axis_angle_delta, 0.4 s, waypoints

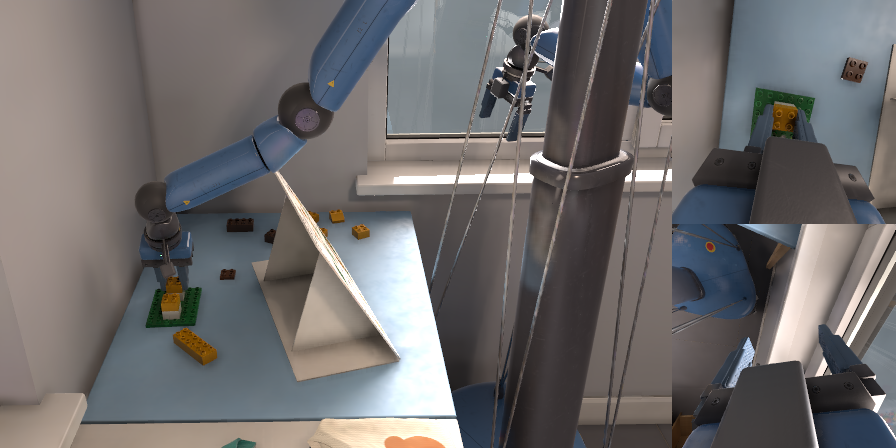R 260 -173 993, 24 6 -97, 97 -7 23, 94. L 346 603 784, 26 -14 -95, -47 -88 0, 31. Base. Camera -887 974 1570, 75 -46 -47, -53 -85 -1

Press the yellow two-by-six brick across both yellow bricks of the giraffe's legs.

right position: 0.0 0.0 0.0
left position: 0.0 -0.1 0.0; rotation: 0.94 0.20 -0.29 0.1; gripper: 4.6
base: 0.0 0.0 0.0
